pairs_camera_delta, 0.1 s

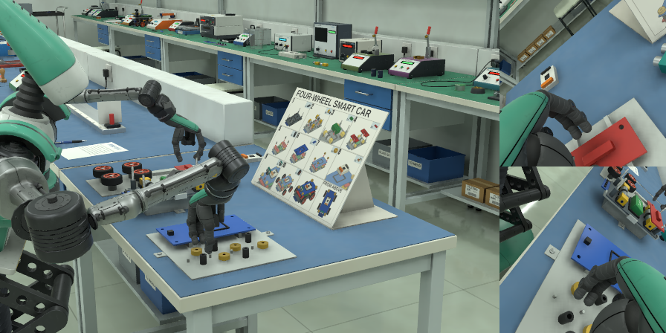R -94 155 1434, 1 96 27, -42 -24 88, 37, tips 15 21 125, 24 73 125, 6 73 125, -10 40 66, -22 39 59. L -180 -30 2074, 1 96 27, -89 13 -44, 38, tips 15 -20 124, 23 -73 126, 6 -73 125, -10 -40 66, -21 -39 60. Base. Camera 583, -1 -96 -27

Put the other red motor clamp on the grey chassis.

R: position x=+0 y=+0 z=+0 thumb thumb_x=+0 thumb_y=+0 thumb_z=+0 index index_x=+0 index_y=+0 index_z=+0 middle middle_x=+0 middle_y=+0 middle_z=+0 ring ring_x=+0 ring_y=+0 ring_z=+0 little little_x=+0 little_y=+0 little_z=+0 | L: position x=+0 y=+3 z=+1 grip=-3 thumb thumb_x=+0 thumb_y=-2 thumb_z=+0 index index_x=+0 index_y=+3 index_z=+0 middle middle_x=+0 middle_y=+2 middle_z=+0 ring ring_x=+0 ring_y=+0 ring_z=+0 little little_x=+0 little_y=+0 little_z=-1 | base forward=+0 left=+0 turn_left=+0.0
